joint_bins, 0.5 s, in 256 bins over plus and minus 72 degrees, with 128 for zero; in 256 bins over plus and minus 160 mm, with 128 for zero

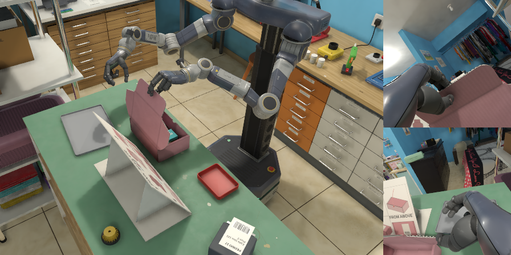R joints 38 64 -40 68 61 -61 44, 703 -225 222, 28 74 -61, 94 -35 0, 40, tips 15 19 124, 24 75 125, 6 74 125, -10 40 66, -22 39 60. L joints 12 64 -65 85 -14 -56 65, 686 -16 264, 78 -12 -62, -61 8 -79, 0, tips 15 -42 123, 24 -55 126, 6 -55 126, -10 -43 56, -22 -41 51. Torso joints 569. Base. Camera 1345 864 1068, -53 -53 -67, -72 69 3

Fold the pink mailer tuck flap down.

128 128 128 128 128 128 128 107 128 128 128 128 128 128 128 128 128 128 128 128 128 128 128 132 105 120 123 51 142 178 0 128 127 128 128 127 128 128 128 128 128 128 128 128 128 128 128 128 128 128
